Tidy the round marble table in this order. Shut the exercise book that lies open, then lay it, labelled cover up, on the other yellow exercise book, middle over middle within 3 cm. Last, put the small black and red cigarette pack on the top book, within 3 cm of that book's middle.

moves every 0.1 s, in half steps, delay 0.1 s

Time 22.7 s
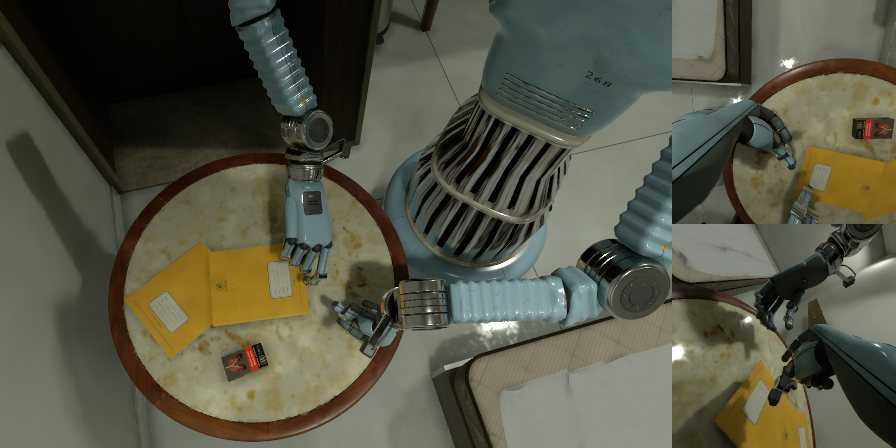C566 R498726334465593489528499404037t516547628i516631628m507569582r491563571l480561562e475623409 L516727305420538547468407520033t516435627i525387628m507386628r489386622l473383606e613671306

R528550515498502511500 L514500478
R510538504498502506500
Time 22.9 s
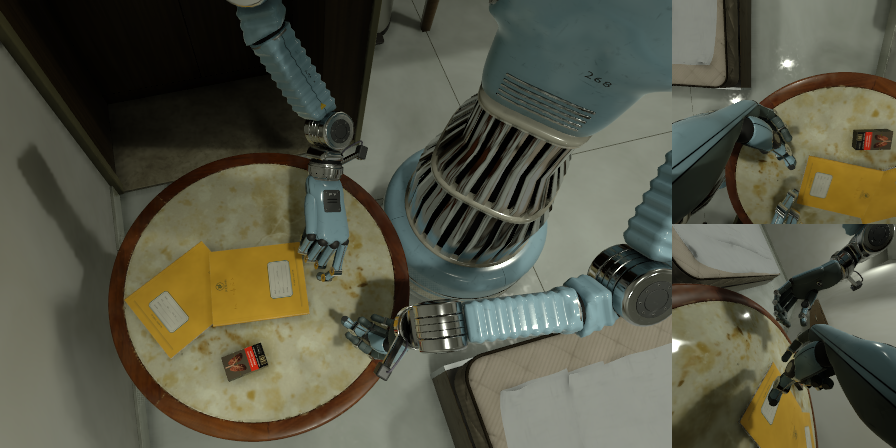C566 R504732337459591489527500404037t516547628i516631628m507569582r491563571l480561562e476630407 L520727299420536548469407519033t516435627i525387628m507386628r489386622l473383606e617670305

R503518499
R500504500
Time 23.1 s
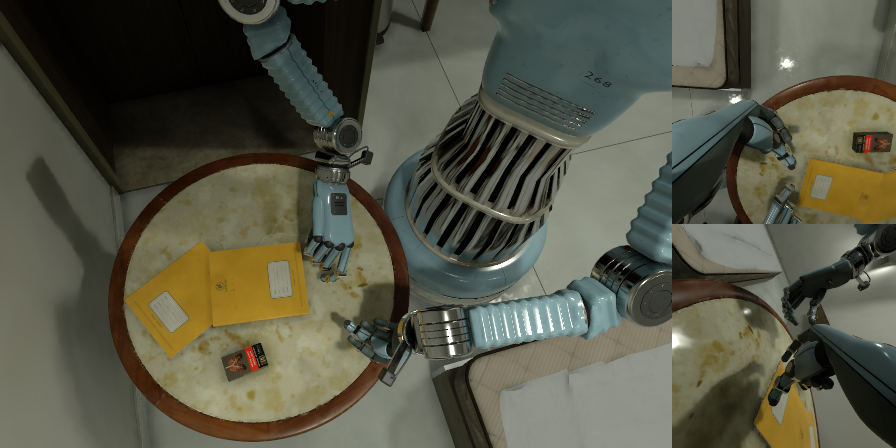C566 R505737338457589488526500403037t516547628i516631628m507569582r491563571l480561562e477635405 L520727298420536548469407519033t516435627i525387628m507386628r489386622l473383606e617670305

hold
hold
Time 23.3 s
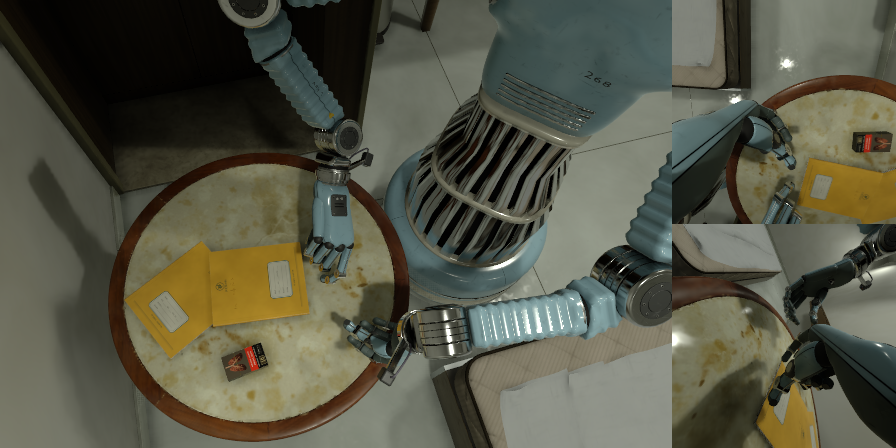C566 R505738338457589488526500403037t516547628i516631628m507569582r491563571l480561562e477636405 L520727299420536548469407519033t516435627i525387628m507386628r489386622l473383606e617670305

R496496483499508502500e500502481
R493496467499516502500
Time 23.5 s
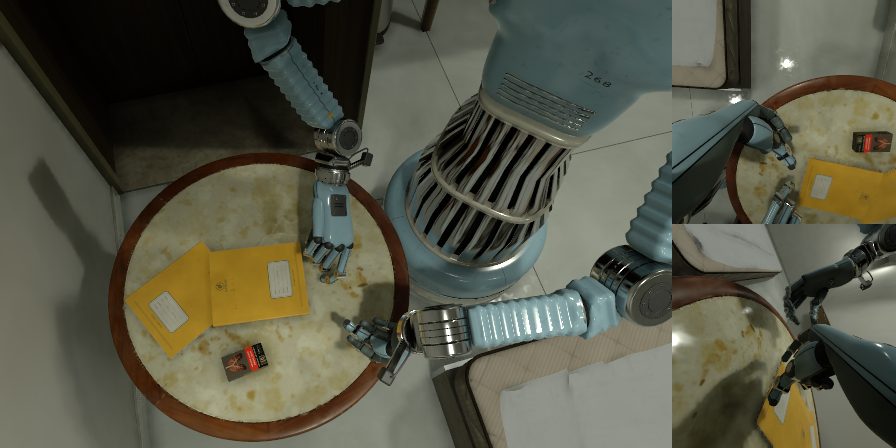C566 R504738338456589489525500403037t516547628i516631628m507569582r491563571l480561562e477636405 L520727299420536548469407519033t516435627i525387628m507386628r489386622l473383606e617670305

R490518470500514500500
R488540481500508500500
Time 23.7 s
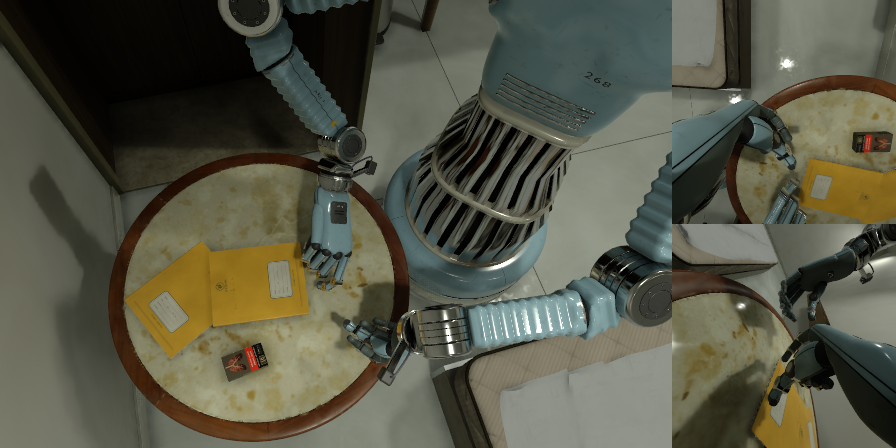C566 R504738333455589491519500402037t516547628i516631628m507569582r491563571l480561562e477637402 L520727299420536548469407519033t516435627i525387628m507386628r489386622l473383606e617671305

R480542490500504500500
R467528493
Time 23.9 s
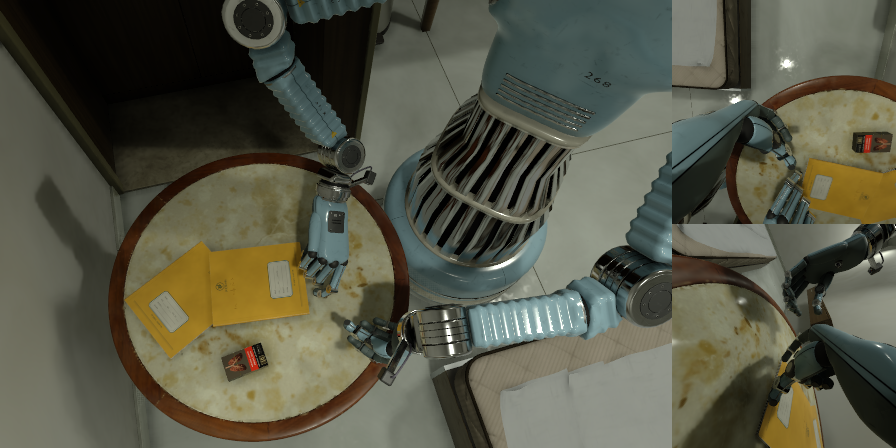C566 R502743332455589493516500401037t516547628i516631628m507569582r491563571l480561562e479640399 L520727298420536548469407519033t516435627i525387628m507386628r489386622l473383606e617671305

R453512492e499494497
R445504489
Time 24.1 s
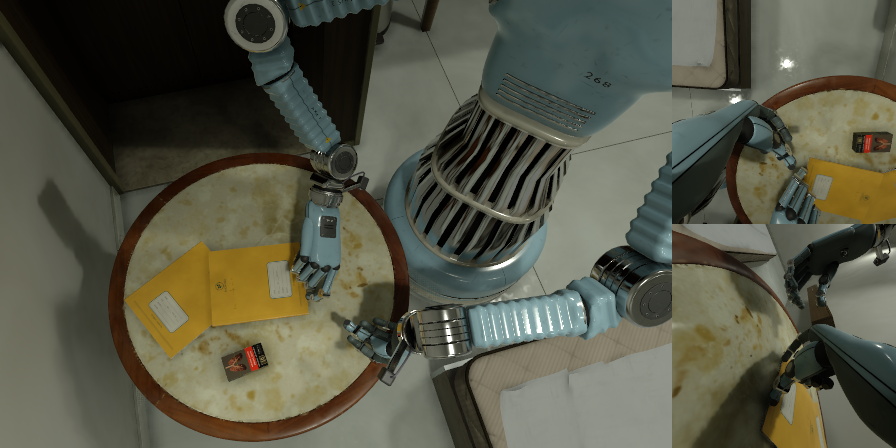C566 R498746331455589493516500401037t516547628i516631628m507569582r491563571l480561562e479642399 L520727299420536548469407519033t516435627i525387628m507386628r489386622l473383606e617671305

R442500487
R441500489
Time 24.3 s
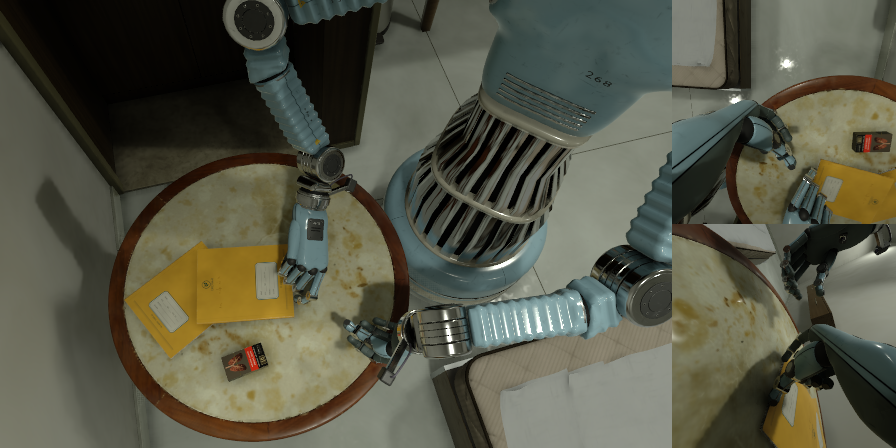C566 R491746329455589493516500401037t516547628i516631628m507569582r491563571l480561562e479641399 L520727299420536548469407519033t516435627i525387628m507386628r489386622l473383606e617670305

R441500489
R444498488t499500500
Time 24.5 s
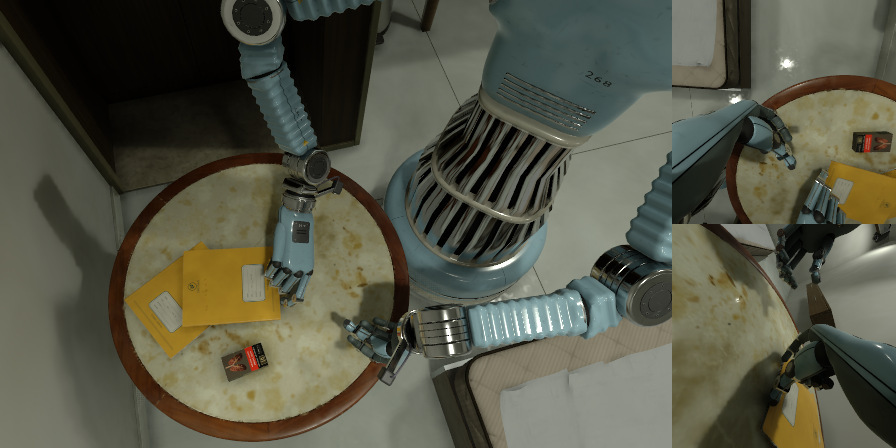C566 R485746328455589493516500401037t516547628i516631628m507569582r491563571l480561562e478639400 L520727299420536548469407519033t516435627i525387628m507386628r489386622l473383606e617670305

R447494490i500501500
R452492491e497490498
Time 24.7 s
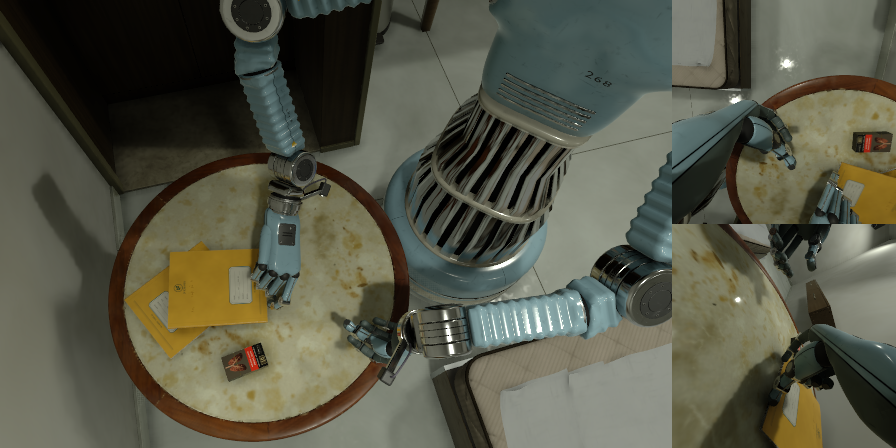C566 R478746327455589493516500401037t516547628i516631628m507569582r491563571l480561562e478639400 L520727299420536548469407519033t516435627i525387628m507386628r489386622l473383606e617670305

R456494491
R459498490
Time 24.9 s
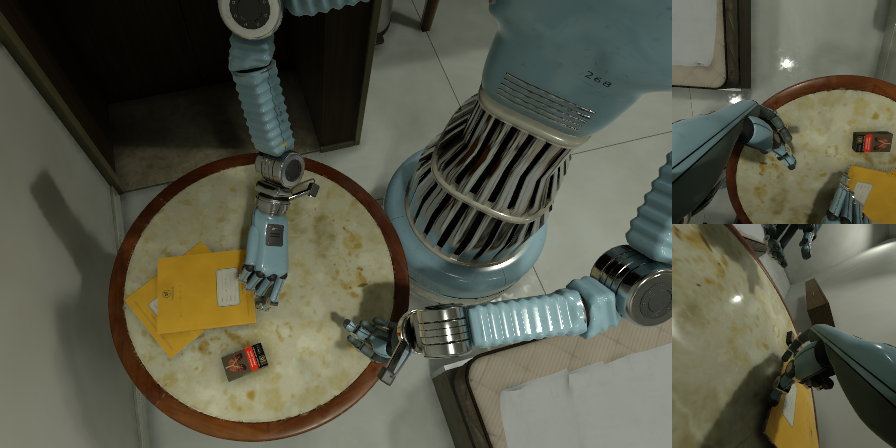C566 R473745326455589493516500401037t516547628i516631628m507569582r491563571l480561562e478638400 L520727299420536548469407519033t516435627i525387628m507386628r489386622l473383606e617670305

R459498490t501500500
R462498493
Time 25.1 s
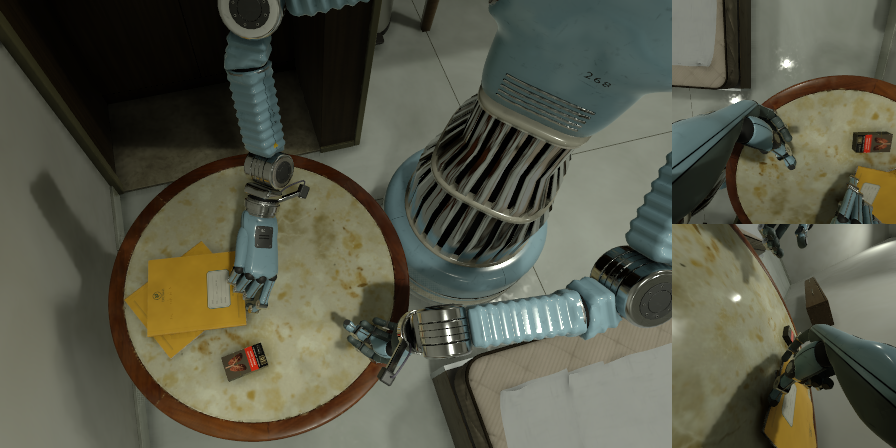C566 R468745325455589493516500401037t516547628i516632628m507569582r491563571l480561562e478638400 L520727299420536548469407519033t516435627i525387628m507386628r489386622l473383606e617671305

R475498494
R492494497t499500500
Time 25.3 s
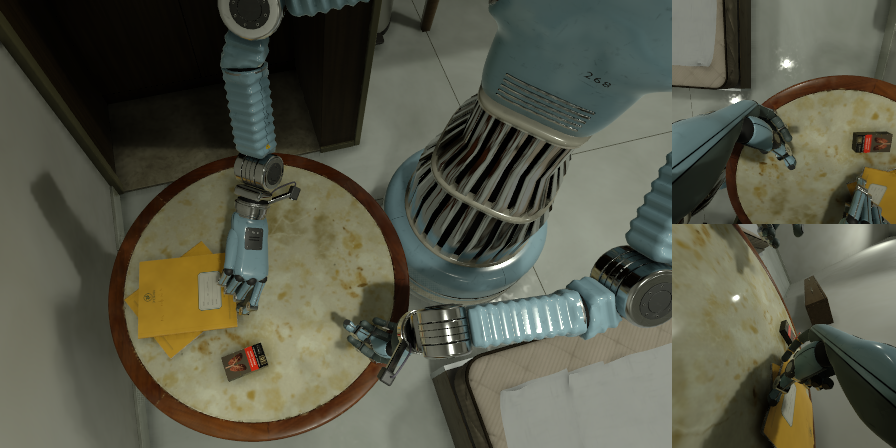C566 R464745324455589493516500401037t517546628i516632628m507569582r491563571l480561562e478638401 L520727299420536548469407519033t516435627i525387628m507386628r489386622l473383606e617671305

R516466501
R535436505e487442513
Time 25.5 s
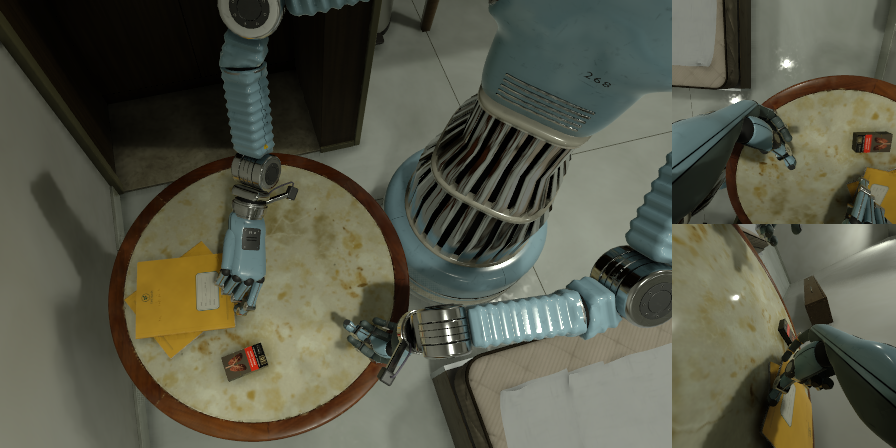C566 R464743324455589493516500401038t516546628i516632628m507569582r491563571l480561562e478638401 L520727299420536548469407519033t516435627i525387628m507386628r489386622l473383606e617671305

R536430506
R528444504
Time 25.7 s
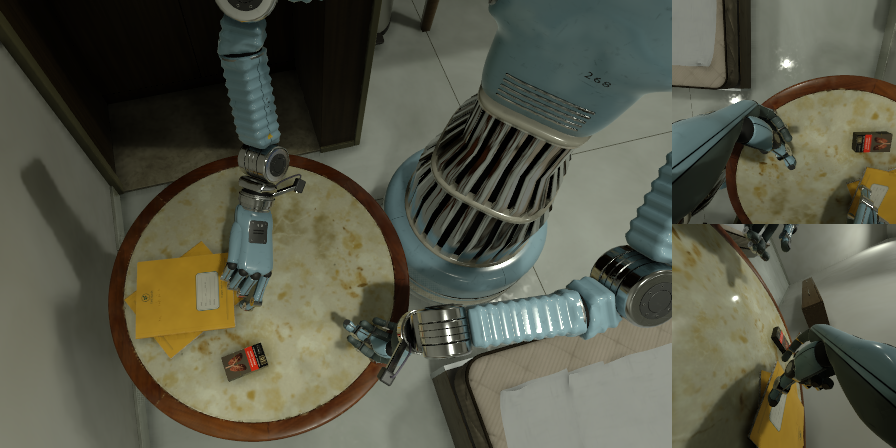C566 R469735324455589493516500401038t516546628i516632628m507569582r491563571l480561562e476632402 L520727299420536548469407519033t516435627i525387628m507386628r489386622l473383606e617670305

R515470502
R506490502
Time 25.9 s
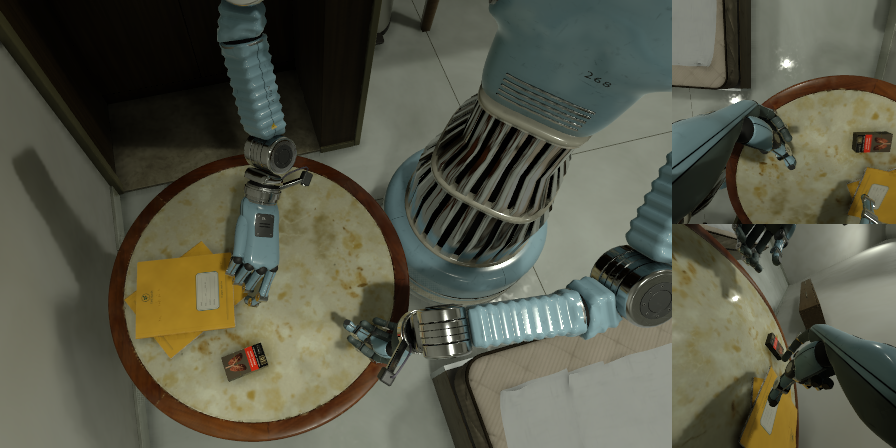C566 R471730325455589493516500401038t516546628i516632628m507569582r491563571l480561562e475626404 L520727299420536548469407519033t516435627i525387628m507386628r489386622l473383606e617670305

hold
hold
R501498477499496502500
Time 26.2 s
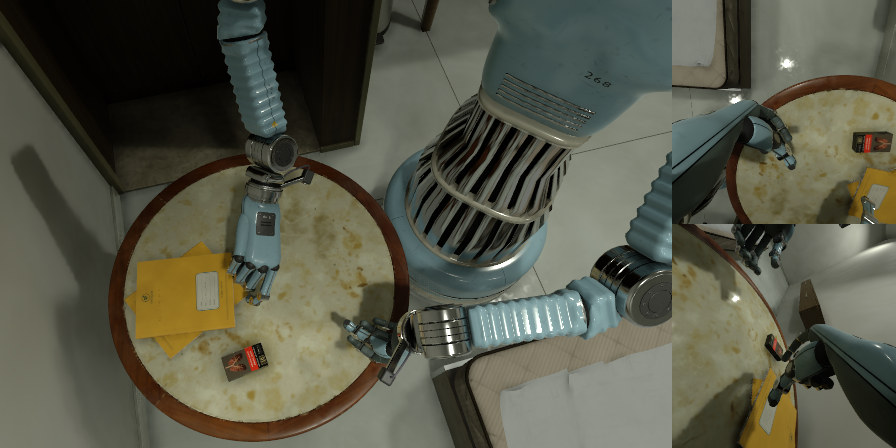C566 R472730325455589493516500401038t516546628i516632628m507569582r491563571l480561562e475625404 L520727299420536548469407519033t516435627i525387628m507386628r489386622l473383606e617670305

R502500449499492502500
R503500428501490503500
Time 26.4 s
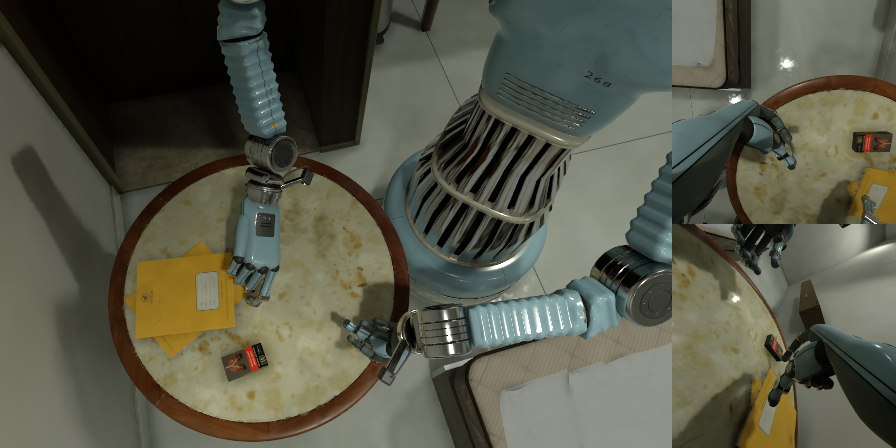C566 R471730323455589492517500401038t516546628i516632628m507569582r491563571l480561562e475626403 L520727299420536548469407519033t516435627i525387628m507386628r489386622l473383606e617670305

R506500416500488504500e507516440
R506500409498486503500e511520438
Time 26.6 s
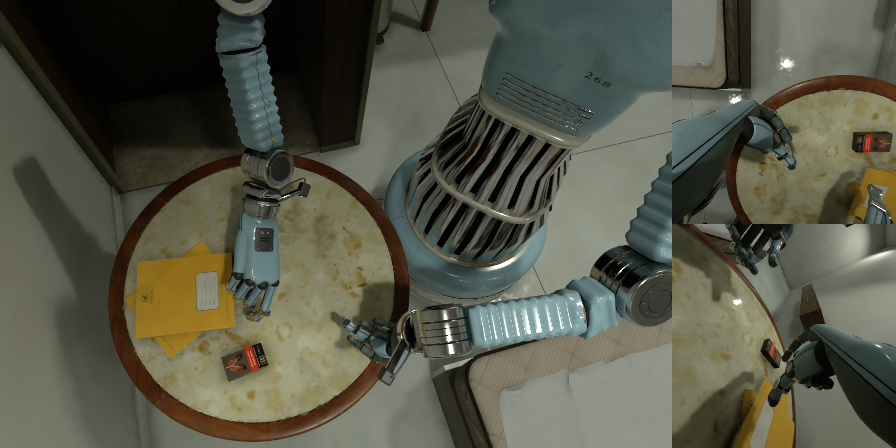C566 R472730315454588490521500402038t516546628i516632628m507569582r491563571l480561562e476628399 L520727299420536548469407519033t516435627i525387628m507386628r489386622l473383606e617670305

R505502411499486502500
R504508415498486503500
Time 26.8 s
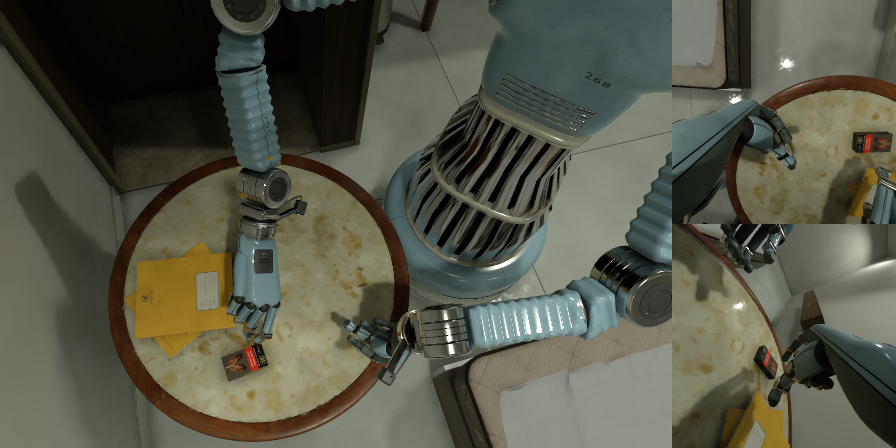C566 R472730304454588487526500404038t516546628i516632628m507569582r491563571l480561562e477630391 L520727298420536548469407519033t516435627i525387628m507386628r489386622l473383606e617671305

R505520425498486503500
R503532457499490502500 L500500500
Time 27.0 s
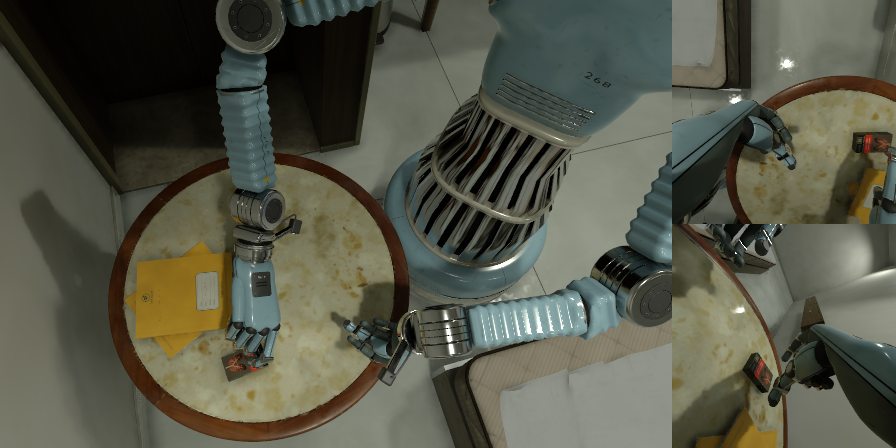C566 R473731294454587484532500405038t516546628i516632628m507569582r491563571l480561562e479634386 L520727298420536547469407519033t516435627i525387628m507386628r489386622l473383606e617671305

R500536488499494502500
R499524502499498502500e510530504
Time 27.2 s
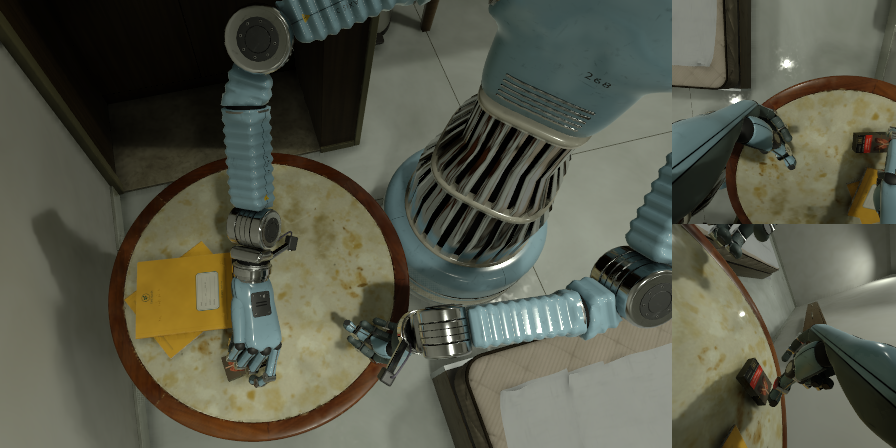C566 R473734288454587482536500407038t516546628i516632628m507569582r491563571l480561562e482641384 L520727298420536548469407519033t516435627i525387628m507386628r489386622l473383606e617671305

R500510504e503502495
Re501498498
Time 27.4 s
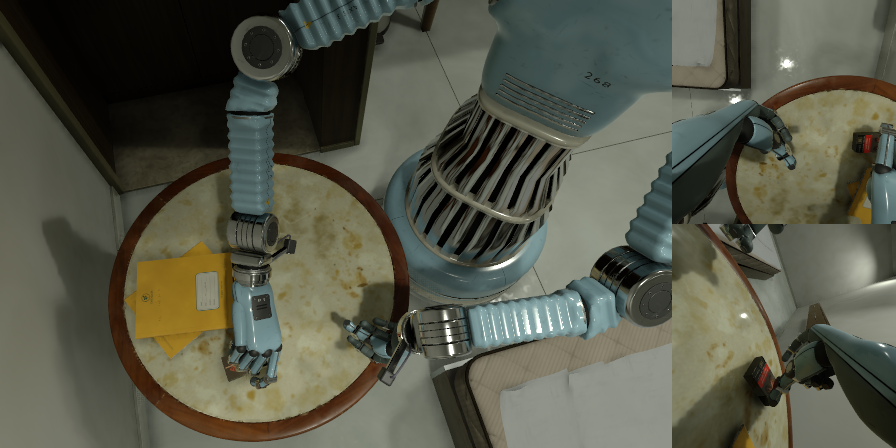C566 R473738289454587482537500407038t516546628i516632628m507569582r491563571l480561562e483646385 L520727299420536548469407519033t516435627i525387628m507386628r489386622l473383606e617671305

hold
R500502500t500505500i500496500
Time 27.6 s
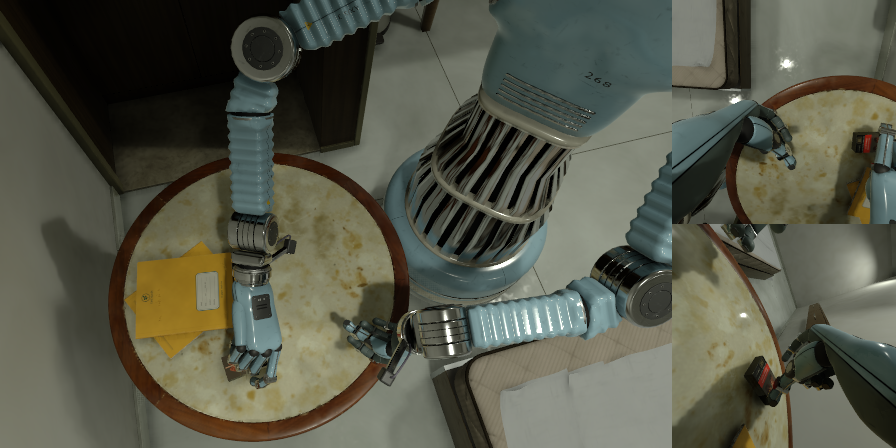C566 R473737289454587482537500407038t516546628i516632628m507569582r491563571l480561562e483645385 L520727298420536548469407519033t516435627i525387628m507386628r489386622l473383606e617670305

R498508499
R494516498t500501500i501500500
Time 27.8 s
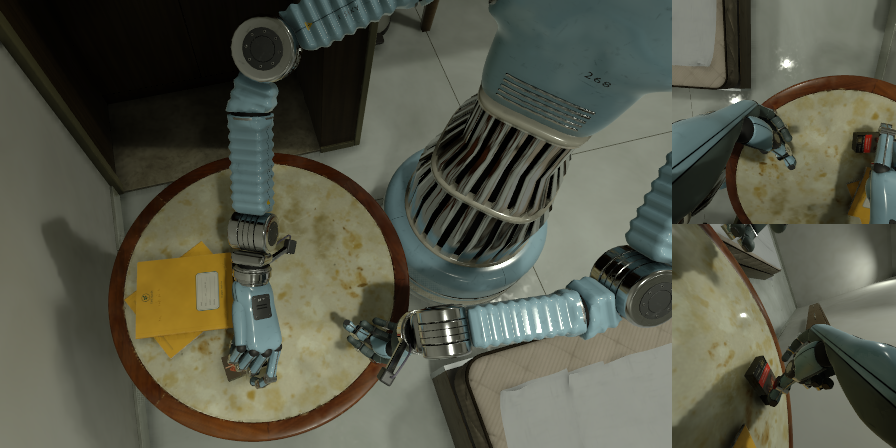C566 R473738289454587482537500407036t516547628i516631628m507569582r491563571l480561562e483646385 L520727298420536548469407519033t516435627i525387628m507386628r489386622l473383606e617670305

R490526501t500502500i501497500m500499497r499500498l500500499
R488530500500502500500t499500500i500500499m500499500r499500500l501500500
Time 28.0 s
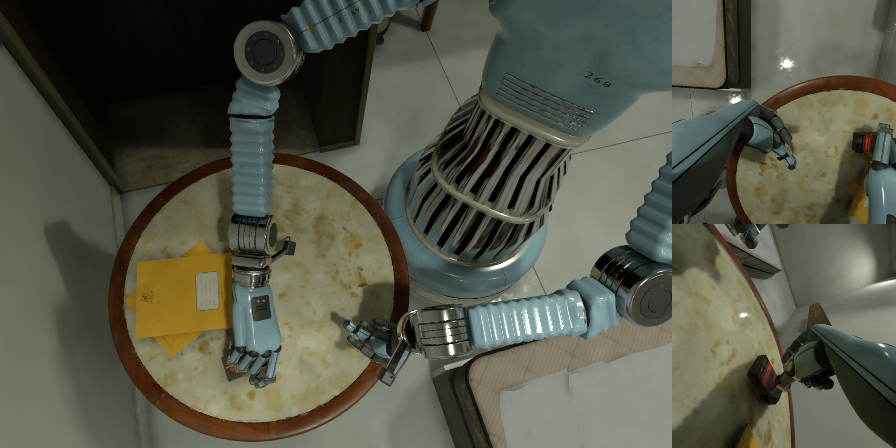C566 R472740289454587482537500407033t516550628i516629628m507570582r491563571l480561562e484648384 L520727298420536548469407519033t516435627i525387628m507386628r489386622l473383606e617670305

R492528497t500502500i500497500m500499498r500500499l501500499
R492520497t500503500i500498500m500499496r500500497l501500497
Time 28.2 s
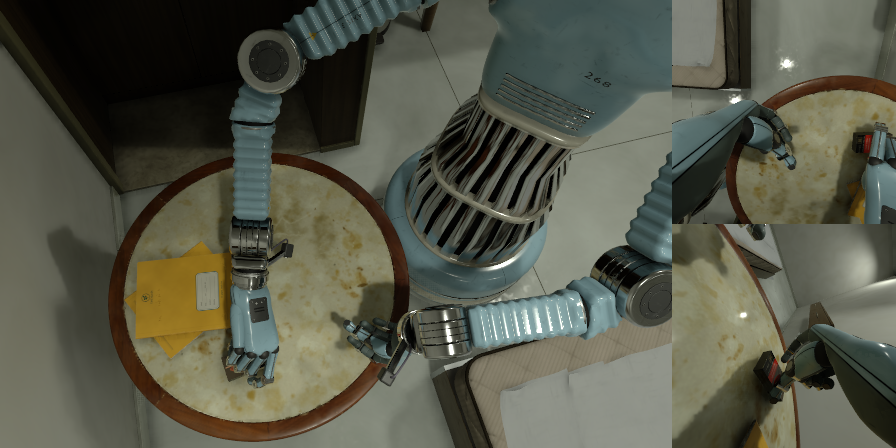C566 R471743289454587482536500407032t516550628i517627627m507569581r490563571l479561562e485649382 L520727298420536548469407519033t516435627i525387628m507386628r489386622l473383606e617670305

R496510500t500501500m500500499r500500501l501500500
Ri500501500m500500501
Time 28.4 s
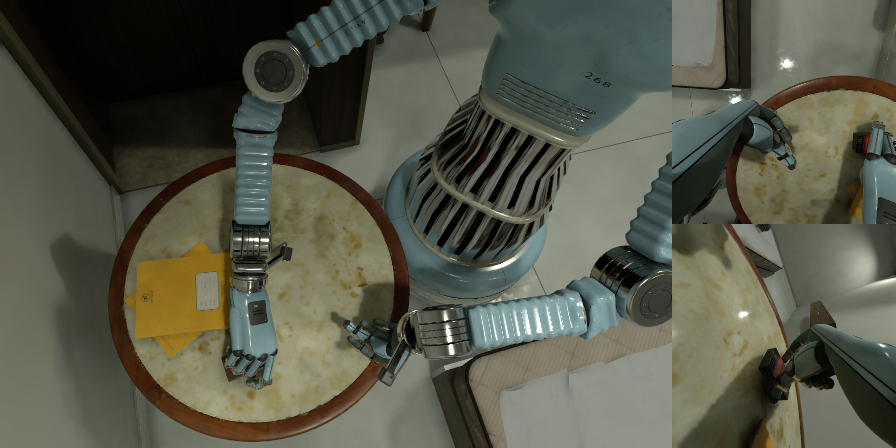C566 R470746288454587482536500407030t517551628i517626627m507569581r491563570l479561561e487650379 L520727298420536548469407519033t516435627i525387628m507386628r489386622l473383606e617670305

Rl500500502
Rt500506500i500494500l500500501
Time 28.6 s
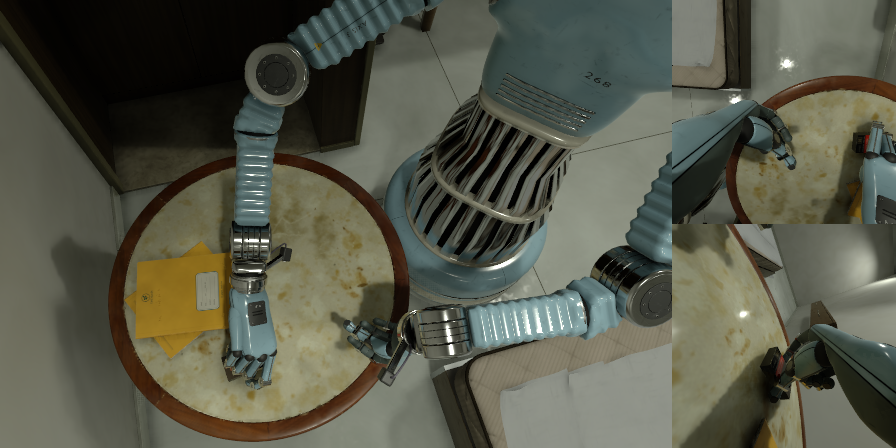C566 R470746288454587482536500407030t517551628i517626627m507570581r491562571l480561562e487650379 L520727298420536548469407519033t516435627i525387628m507386628r489386622l473383606e617670305

Rt500512499i500488500
Rt499508499i499494500
